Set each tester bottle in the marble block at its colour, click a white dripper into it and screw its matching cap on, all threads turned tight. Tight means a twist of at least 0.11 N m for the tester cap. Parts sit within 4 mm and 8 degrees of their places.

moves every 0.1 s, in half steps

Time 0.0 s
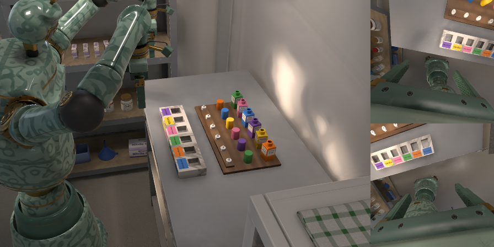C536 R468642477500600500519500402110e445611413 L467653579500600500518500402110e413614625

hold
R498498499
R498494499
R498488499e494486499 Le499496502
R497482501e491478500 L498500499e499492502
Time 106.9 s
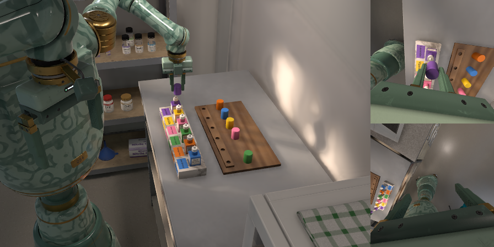C536 R453600368500600500447501415110e387563347 L491688564500600500599500513029e434599590

L483540516
L499526502
hold
hold
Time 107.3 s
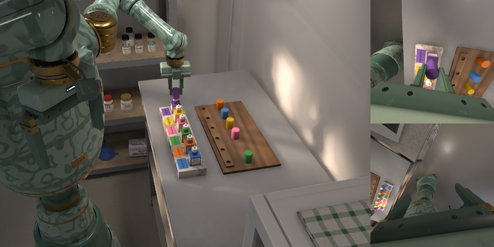C536 R453599368500600500447500415110e387564347 L490692564500600500599500513029e434601590

L497498501
hold
hold
hold
hold
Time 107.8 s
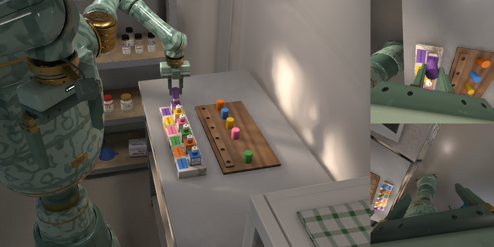C536 R453599368500600500447500415110e387564347 L490692564500600500599500513029e434601590

L500506500
L500514500
L500516500
L502512501
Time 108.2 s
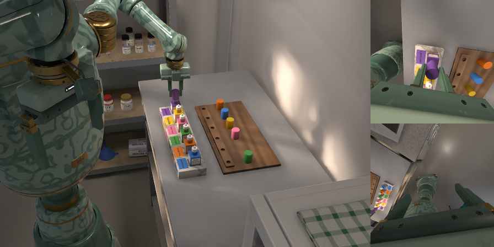C536 R453599368500600500447500415110e387564347 L490695564500600500599500513029e435601590

L500510500
L498510499e499508502
Le497510501
hold
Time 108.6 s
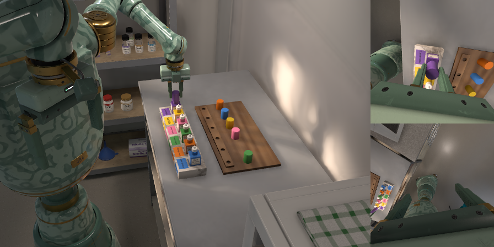C536 R453599368500600500447501415110e387563347 L490696564501600500599499513029e435603590

hold
hold
L499500502
L499496502
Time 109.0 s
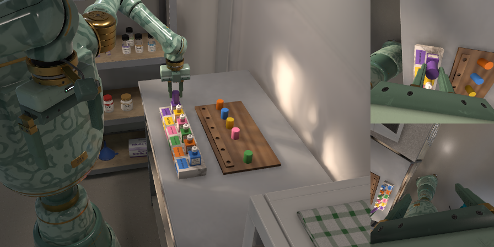C536 R453600368500600500447501415110e387564347 L490696564500600500599500513029e435603590

L500494500500500500500
hold
hold
hold
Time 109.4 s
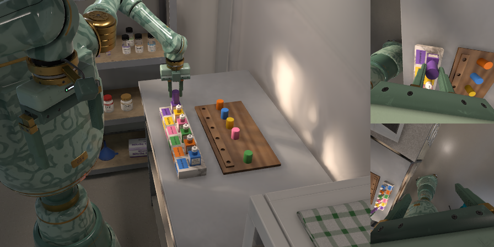C536 R453599368500600500447500415110e387564347 L490695564500600500599500513029e435602590

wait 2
L498500499
L498502499
L500504500
L500504500
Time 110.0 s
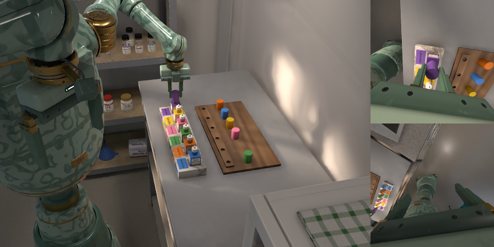C536 R453599368500600500447500415110e387564347 L490695564500600500599500513029e435602590

L500504500
hold
L500502500
hold
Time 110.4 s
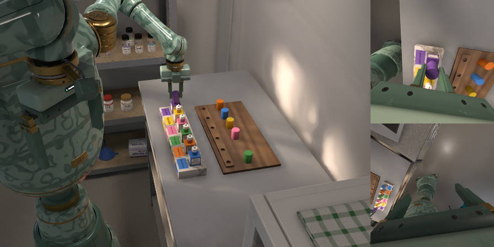C536 R453599368500600500447500415110e387564347 L490696564500600500599500513029e435603590

hold
L498504499500522500500
L498508499500548500500e500510500
L500508500500578500500e497512501
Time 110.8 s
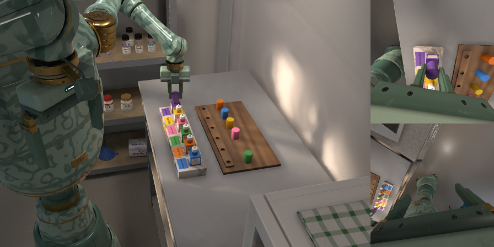C536 R453599368500600500447500415110e387564347 L490697564500600500600500496029e436603590

L501502503498600499504e497504501
L499500502500612500500e500502500
L500500500501612498500
L500500500500614500500e500506500
